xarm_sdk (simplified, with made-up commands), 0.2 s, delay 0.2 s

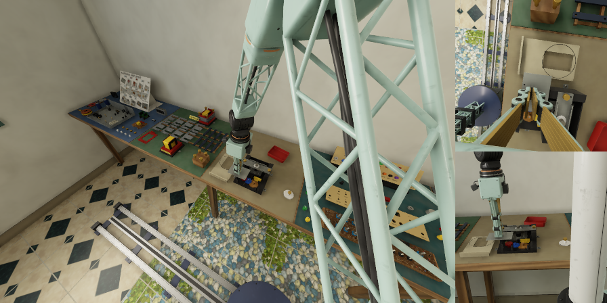R 538 447 92, 0 -2 -100, 100 0 0, 5. Camera 50 249 782, 61 33 -72, 48 -88 0
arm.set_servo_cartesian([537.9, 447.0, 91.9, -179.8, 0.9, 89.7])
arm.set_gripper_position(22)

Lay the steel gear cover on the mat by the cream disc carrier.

arm.set_servo_cartesian([538.1, 530.3, 82.8, -179.3, 0.0, 89.7])
arm.set_gripper_position(0)
